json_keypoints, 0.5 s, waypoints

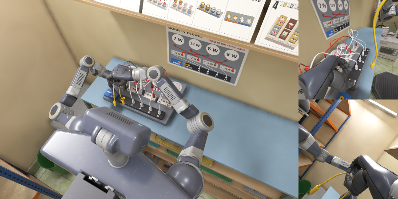R 360 292 329, -20 61 -77, -24 73 64, 0, tips 18 39 106, 19 51 108, 7 45 63, -10 43 56, -22 42 51. L 436 345 138, -34 -37 -86, -74 68 0, 25, tips 15 -27 125, 24 -66 126, 6 -66 125, -10 -40 66, -21 -39 59. Base. Camera -108 -265 1202, 44 33 -83, 48 -87 -9
{"right": {"points": [384.4, 218.6, 421.2, 362.8, 284.5, 322.8, 357.9, 299.1, 335.7], "thumb": [18.2, 38.7, 106.2], "index": [19.4, 50.8, 107.7], "middle": [6.6, 44.8, 62.6], "ring": [-10.4, 43.0, 55.7], "little": [-21.9, 41.9, 50.7]}, "left": {"points": [477.5, 389.5, 241.2, 420.0, 360.1, 137.7, 452.8, 330.0, 137.6], "thumb": [15.4, -26.8, 124.6], "index": [23.7, -66.4, 125.6], "middle": [6.3, -66.2, 125.4], "ring": [-9.8, -40.1, 65.6], "little": [-21.2, -38.9, 59.4]}, "base": [0.0, 0.0, 0.000]}

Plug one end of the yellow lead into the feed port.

{"right": {"points": [384.6, 218.1, 421.3, 363.0, 284.0, 322.8, 358.1, 298.7, 335.8], "thumb": [18.7, 46.3, 102.0], "index": [20.9, 43.8, 103.5], "middle": [6.6, 44.6, 62.7], "ring": [-10.6, 43.3, 55.4], "little": [-21.3, 41.4, 50.6]}, "left": {"points": [457.7, 321.9, 256.8, 394.1, 310.8, 153.2, 415.6, 271.6, 153.9], "thumb": [15.5, -26.9, 124.6], "index": [23.7, -66.3, 125.6], "middle": [6.6, -66.7, 125.6], "ring": [-9.9, -40.0, 65.4], "little": [-20.9, -39.0, 59.4]}, "base": [0.0, -0.2, 0.000]}
